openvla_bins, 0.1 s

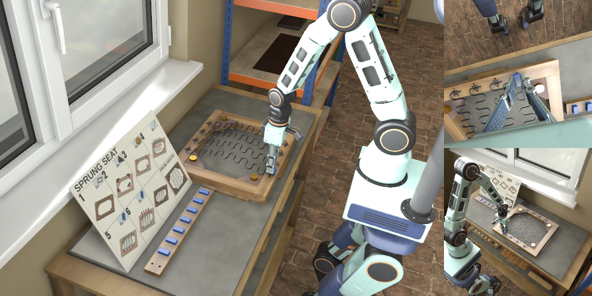R 171 61 1550, -5 80 60, -38 54 -75, 15. Base. Camera 1070, 5 -80 -60

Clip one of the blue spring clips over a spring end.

128 130 129 128 128 128 14 128 128 128
